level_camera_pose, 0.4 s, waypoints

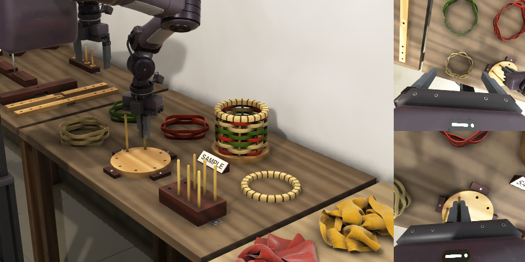R -158 753 1765, 1 100 1, 91 -1 -42, 6. L -323 584 1939, 0 100 0, 80 0 -60, 110. Base. Camera 821, 0 39 92, 100 1 0
R460688691501600501591499458006 L419646735500600500580500440110 B500500500

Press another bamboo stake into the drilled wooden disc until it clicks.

R460693690501600499591499458000
